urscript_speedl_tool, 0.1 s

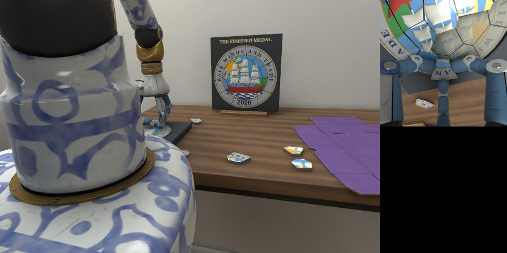R -109 225 751, 0 100 0, -41 0 91, 27, tips 0 -23 132, 19 10 132, -18 9 132. Base. Camera 246, -1 30 95, 100 5 0

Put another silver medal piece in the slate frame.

speedl(in_tool([0.000, 0.000, 0.000, 0.00, 0.00, 0.00]), a=5)
rq_move(232)
set_thumb([0.000, -0.020, 0.006])
set_index([0.035, 0.015, 0.015])
set_middle([-0.035, 0.015, 0.015])
set_base([0.000, 0.000, 0.00])
